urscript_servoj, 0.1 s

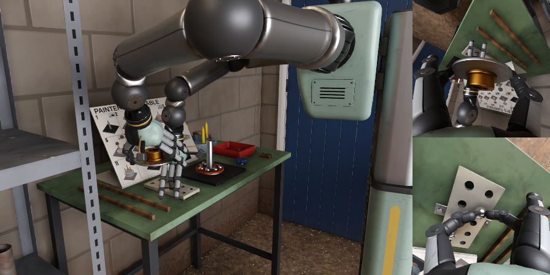R joints 87 -12 -112 65 -63 10 61, 500 149 22, -4 11 -99, -32 94 12, 15, tips 0 -19 129, 23 86 142, 0 15 130, -23 89 140. L joints 114 82 -122 117 -52 21 -27, 469 298 168, 17 -56 -81, 92 38 -7, 98, tips 0 59 145, 23 -82 144, 0 -57 147, -23 -82 144. Torso joints 760. Base. Camera -15 979 425, 42 -87 -24, -90 -43 -1
servoj([1.5234, -0.2090, -1.9540, 1.1366, -1.1060, 0.1686, 1.0650]) # right
rq_move(224) # right
set_thumb([0.000, -0.019, 0.129]) # right
set_index([0.023, 0.086, 0.142]) # right
set_middle([0.000, 0.015, 0.130]) # right
set_ring([-0.023, 0.089, 0.140]) # right
servoj([1.9964, 1.4255, -2.1347, 2.0349, -0.9086, 0.3663, -0.4739]) # left
rq_move(56) # left
set_thumb([0.000, 0.059, 0.145]) # left
set_index([0.023, -0.082, 0.144]) # left
set_middle([0.000, -0.057, 0.147]) # left
set_ring([-0.023, -0.082, 0.144]) # left
set_torso([0.760])
set_base([0.000, 0.000, 0.0000])

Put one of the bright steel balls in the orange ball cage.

servoj([1.5308, -0.2060, -1.9478, 1.1423, -1.1114, 0.1710, 1.0666]) # right
rq_move(254) # right
set_thumb([0.000, -0.007, 0.123]) # right
set_index([0.023, 0.083, 0.143]) # right
set_middle([0.000, -0.003, 0.120]) # right
set_ring([-0.023, 0.090, 0.140]) # right
servoj([1.9994, 1.4281, -2.1327, 2.0367, -0.9125, 0.3675, -0.4737]) # left
rq_move(85) # left
set_thumb([0.000, 0.036, 0.146]) # left
set_index([0.023, -0.083, 0.143]) # left
set_middle([0.000, -0.021, 0.144]) # left
set_ring([-0.023, -0.083, 0.143]) # left
set_base([0.000, 0.000, 0.0001])
